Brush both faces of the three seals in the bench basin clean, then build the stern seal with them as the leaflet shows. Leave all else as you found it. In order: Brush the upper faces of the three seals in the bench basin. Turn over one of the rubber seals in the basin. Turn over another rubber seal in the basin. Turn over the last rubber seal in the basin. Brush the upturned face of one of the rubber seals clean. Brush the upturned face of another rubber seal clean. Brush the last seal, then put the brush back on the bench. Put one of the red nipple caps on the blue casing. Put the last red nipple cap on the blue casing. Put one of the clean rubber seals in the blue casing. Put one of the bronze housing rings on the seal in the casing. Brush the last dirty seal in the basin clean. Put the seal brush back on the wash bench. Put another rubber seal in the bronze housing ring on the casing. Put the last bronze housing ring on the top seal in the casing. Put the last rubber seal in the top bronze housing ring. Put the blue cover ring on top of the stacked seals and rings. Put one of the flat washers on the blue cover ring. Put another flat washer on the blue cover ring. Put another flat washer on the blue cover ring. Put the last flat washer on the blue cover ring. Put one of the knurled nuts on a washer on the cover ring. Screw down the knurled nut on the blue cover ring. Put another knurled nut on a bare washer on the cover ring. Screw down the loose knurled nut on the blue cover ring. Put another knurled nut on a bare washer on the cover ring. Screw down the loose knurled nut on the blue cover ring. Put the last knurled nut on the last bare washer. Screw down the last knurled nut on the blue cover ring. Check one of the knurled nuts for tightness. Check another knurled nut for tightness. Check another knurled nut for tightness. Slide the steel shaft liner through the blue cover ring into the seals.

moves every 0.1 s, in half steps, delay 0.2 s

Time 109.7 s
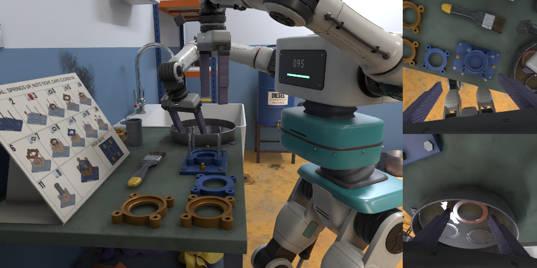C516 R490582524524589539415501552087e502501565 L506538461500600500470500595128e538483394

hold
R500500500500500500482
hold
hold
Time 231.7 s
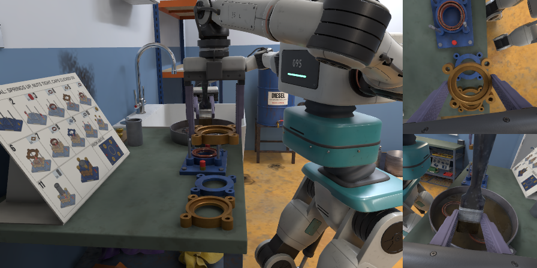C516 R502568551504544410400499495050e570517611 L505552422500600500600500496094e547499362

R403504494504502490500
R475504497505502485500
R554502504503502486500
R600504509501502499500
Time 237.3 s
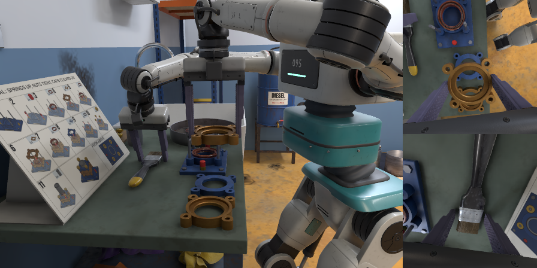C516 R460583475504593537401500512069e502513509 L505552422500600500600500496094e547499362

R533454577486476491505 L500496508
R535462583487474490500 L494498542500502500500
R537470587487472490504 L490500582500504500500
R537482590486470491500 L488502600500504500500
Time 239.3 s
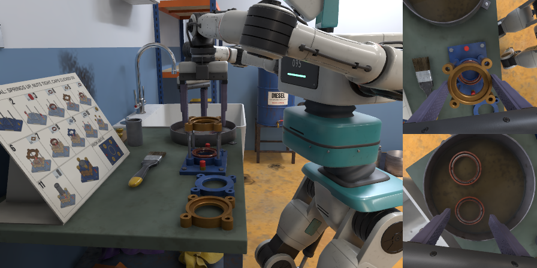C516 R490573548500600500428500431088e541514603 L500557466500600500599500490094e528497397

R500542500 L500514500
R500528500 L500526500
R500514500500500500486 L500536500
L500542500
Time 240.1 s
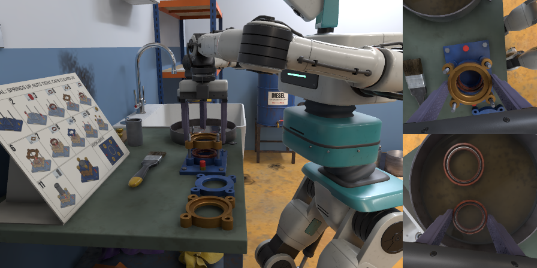C516 R490584548500600500428500431076e541516603 L499570466500600500599500490094e526504396

L500516500e499504501
R501500501 L501506501
hold
hold
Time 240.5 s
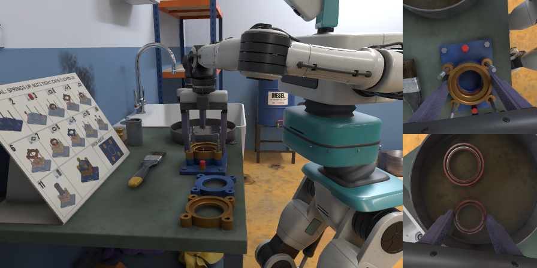C516 R490584548500600500428500431073e541516603 L499577466500600500599500490094e526507396

hold
hold
L500496500
hold
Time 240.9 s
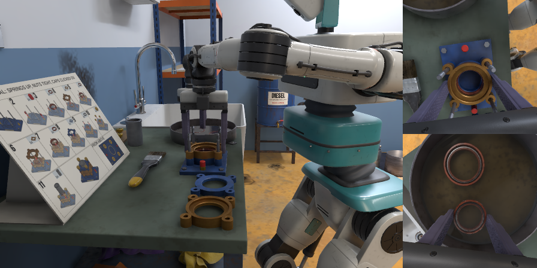C516 R490584548500600500428500431072e541516603 L499577466500600500599500490094e526507396

hold
hold
L500500500500500500512
hold
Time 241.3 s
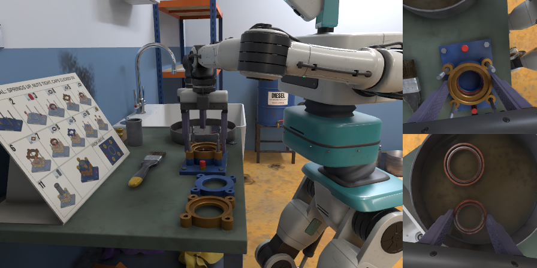C516 R490584548500600500428500431072e541516603 L500577466500600500599500490094e526507396

hold
hold
R500498497 L500498500
R503476475500494500500 L500464500
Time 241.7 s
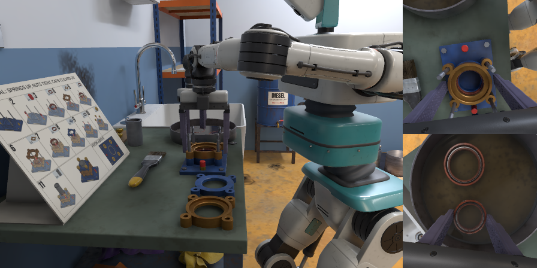C516 R491584548500600500428500431072e541516603 L499577466500600500599500490106e526507396

R507450446501486501500 L500422497
R508444425501482501500 L502410476
R509452414500480500500 L501420449500500500503
R510458410499478499500 L501444424e528472443
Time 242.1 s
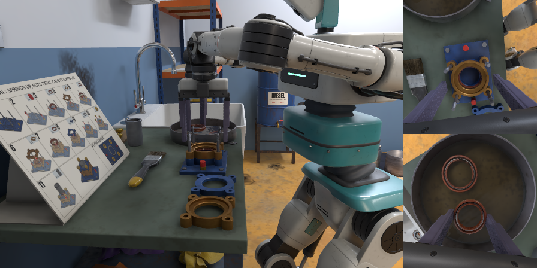C516 R491577540499600501433500426072e538514601 L500565465500600500599500490106e527503396

R512458408499478499500 L502466404499502499505e535484427
R510458410500478500500e442464440 L502482395e538498421
R509460408500478500500e445462434 L500492394500502500505e541510422
R509460408499478499500e449466430 L500512397e542518426
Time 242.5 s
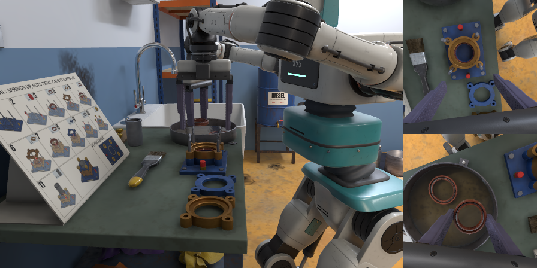C516 R493568523500600501444500417072e524509591 L500555450500600500599500489107e533497383

R510462407499476499500 L502532401499502499500e544524433
R510468407499476501500 L502544404
R510476404499476501500 L500548405497502500500
R510482401499476499500 L500548405
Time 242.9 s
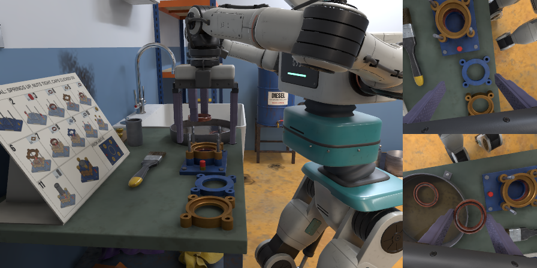C516 R496558500500600501462501408072e512501575 L500558425500600500599500487112e543501366

R510488401499476499500 L502550404500502500503
R512496403499478501500e479486412 L500552405
R512508408499478501500e485492415 L500554414
R507540435497484500500e487514443 L501536443
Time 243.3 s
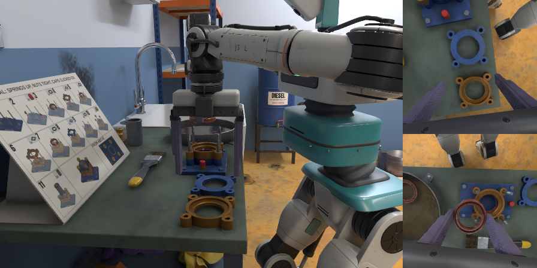C516 R498555478500600501479501402072e504497554 L500569403500600500599500486112e554509354

R502576470497492500500 L500514477497500500503
R500566494 L499500499
R500532500
R500508500
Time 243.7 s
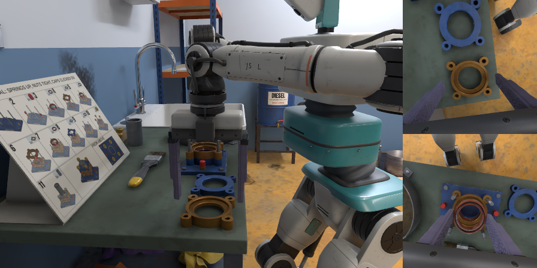C516 R500564466500600501489501401072e500499541 L500576393500600500599500486115e561513349

hold
hold
R500500500
hold
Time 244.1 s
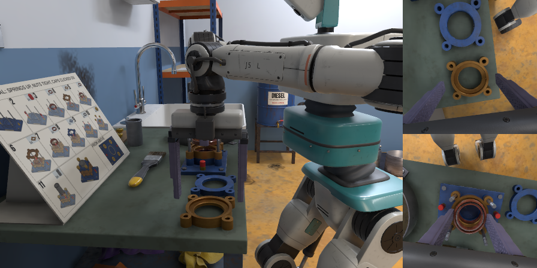C516 R500568466500600500489500401072e500502541 L500576393500600499599500486115e560513349

R500500500
hold
hold
R500510500 L500516500
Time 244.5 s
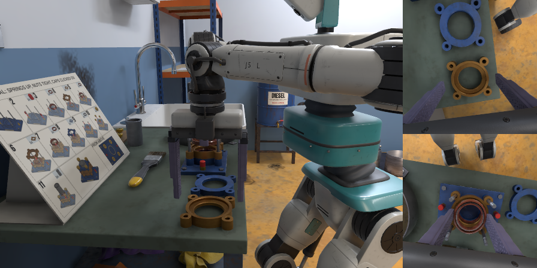C516 R500568466500600500489500401072e500502541 L500576393500600499599500486115e560513349

R500518500 L500532497503500500500
R499518501 L500538497e503510497
R500512500 L500532500500500500500e500504500
R500506500 L501522501
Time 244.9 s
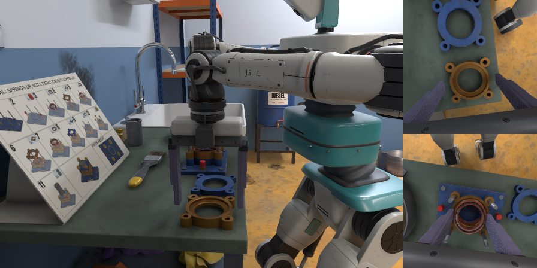C516 R500571466500600500489500401072e500503541 L500580393500600500599500486115e561514349

R500502500 L500512500
hold
hold
L500500500500500500460
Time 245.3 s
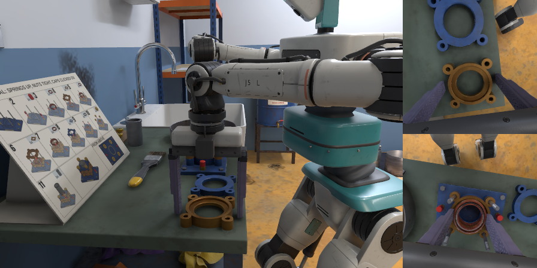C516 R499572466500600500489500401072e500504542 L500584393500600500599500486115e561515349

L500500500500500500460
L501500499500500500460
hold
L500500500500500500460
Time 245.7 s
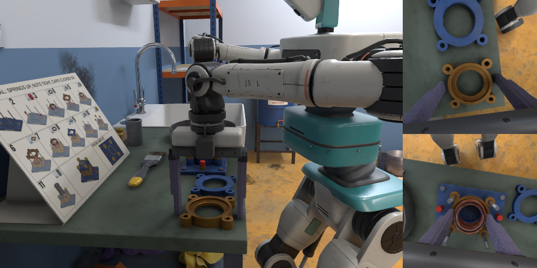C516 R499572466500600500489500401072e500504542 L500584393500600500599500486115e561515349

L500500500500500500460
L500500500500500500490
L500500500500500500490
L500500500500500500490
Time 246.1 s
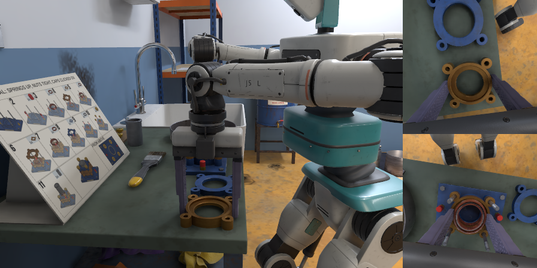C516 R499572466500600500489500401072e500504542 L500584393500600500599500486094e561515349

hold
hold
hold
hold
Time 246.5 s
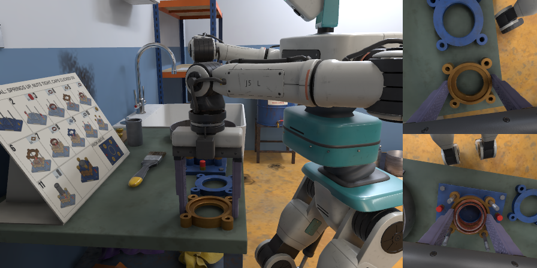C516 R499572466500600500489500401072e500504542 L500584393500600500599500486094e561515349

R500500500500500500516
hold
hold
hold
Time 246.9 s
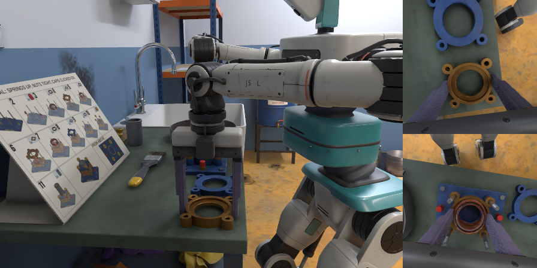C516 R499572466500600500489500401072e500504542 L500584393500600500599500486094e561515349

hold
hold
R501478504 L501478501
R501440513500502500500 L500438500
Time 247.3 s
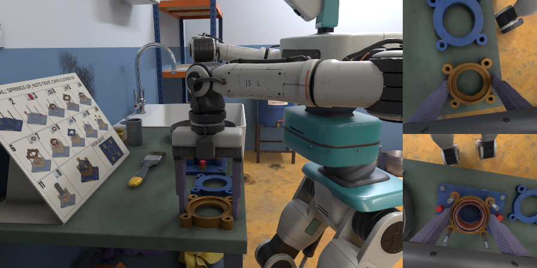C516 R499572466500600500489500401088e500504542 L500584393500600500599500486094e561515349

R508436537500506500500 L499404504
R517468572500510500500 L498398513
R520498595501514499500e521500591 L498412535
R519508601501516499500e529502597 L497438566
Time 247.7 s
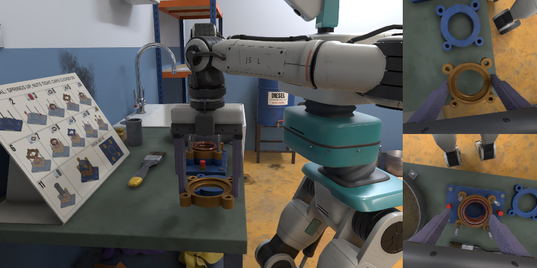C516 R501562472500600500486500401088e501499545 L501571394500600500599500486094e561512349

R522510601501514499500 L500464586
R522510601501514499500 L500478595500498500500e453474543
R521510599501516499500 L498480596
R522514601501516499500 L497480595
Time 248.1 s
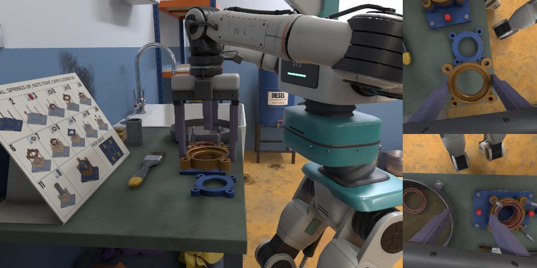C516 R505563494500600500475500403088e507500567 L500560409500600500599500486094e553505355

R521518599503514500500 L500482595501500501500
R519524598503514500500 L500482595501498501500
R521528597501514499500 L500482595e459478564
R521530597501514499500 L500480595e462476570
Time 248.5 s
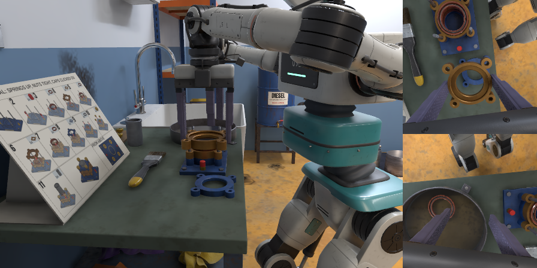C516 R510567516499600500464500407088e521506588 L500556430500600500599500487094e542501367

R516524574501510499500 L500480595e465480573
R509510533 L498482596e469482574
L497494589501498501500e473490573
R499500499501500501500 L497510581e478500566
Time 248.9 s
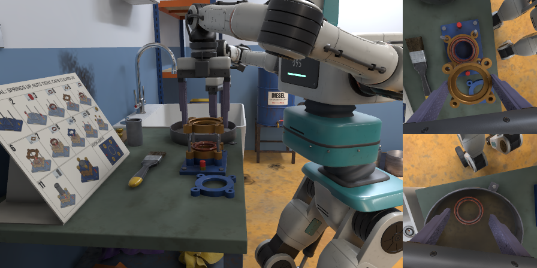C516 R514572534500600500456500410088e540514603 L500553451500600500599500488094e533497382

L500518558e484506546
L501514527e493506518
L500506503e499504501
L500500497e500502497
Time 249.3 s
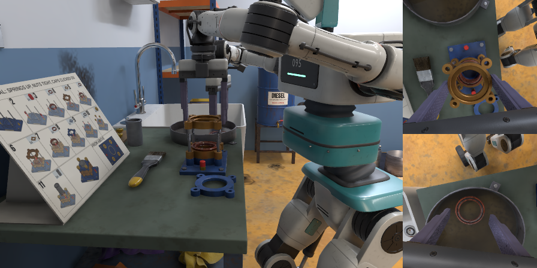C516 R513572534500600500456500410088e541514603 L499556467500600500599500489094e528496397

Le500498500
hold
hold
R500522500 L501498499
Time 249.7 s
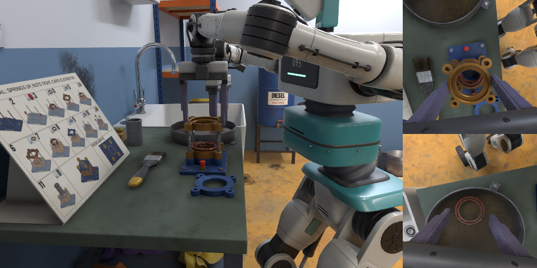C516 R513572534500600500456500410088e541514603 L499557466500600500599500489094e528497397

R501542501 L503502497
R501546501 L501508499
R500542500 L500516500
R500528500 L500528500
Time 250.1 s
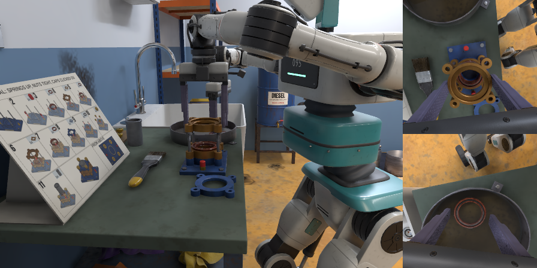C516 R514578534500600500456500410088e541515603 L500558466500600500599500489094e528497397

R500512500500500500485 L501538499
R500504500 L501542499
L501542501e496520499
L500532500e497510503
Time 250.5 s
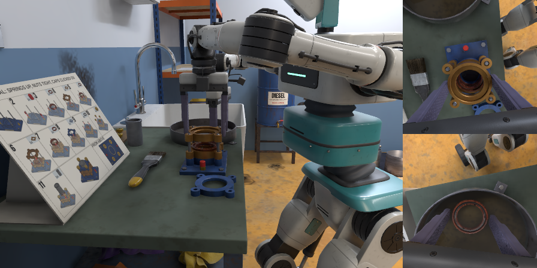C516 R513583534500600500456500410088e542516603 L500565466500600500599500489094e527501396

L501518501e499506501
Le500502500
L500500500500498500500
hold
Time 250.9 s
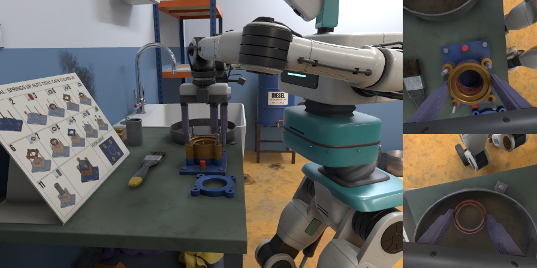C516 R514584534500600500456500410074e542517603 L499571466500600500599500489094e526504396

hold
L500496500
hold
hold
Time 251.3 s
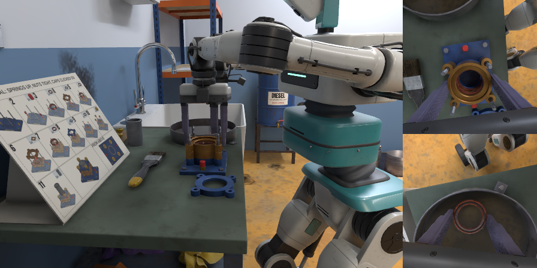C516 R514584534500600500456500410074e542517604 L499571466500600500599500489094e526504396

hold
L500500500500502500512
hold
L500500500500500500500
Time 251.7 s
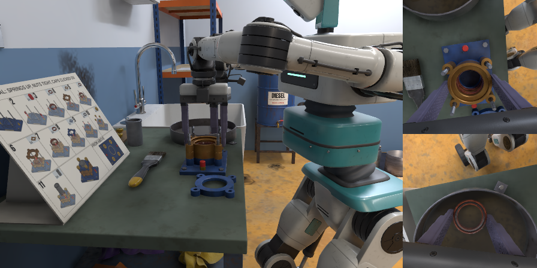C516 R513584534500600500456500410074e542517604 L499571466500600500599500489094e526504396

hold
R499488490 L500486500
R493458470500496500500 L501452499
R488434450500492500500 L506430489500498500500
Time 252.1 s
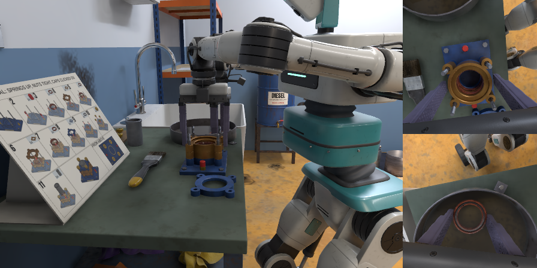C516 R514583534500600500456500410074e542517604 L499571466500600500599500489106e526504396

R487432435500490500500 L515434463500492500500
R486440425500490500500 L524450441500488500500
R484444423500488500500 L528468426500486500500e532480433
R484450421500488500500e438458430 L533482419499484499500e538486424
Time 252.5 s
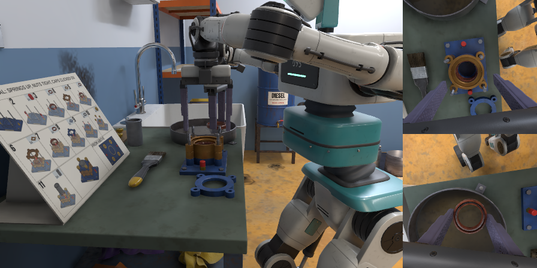C516 R511570522500600500461500408074e530512596 L502558461500600500600500493106e529499393

R483460416500488500500e442460423 L535488416499482499500e542496423
R482470412500488500500 L535490416499482499500e548498426
R482476409499486499500 L535492416500484497500
R480478408497486500500 L535494416499484499500
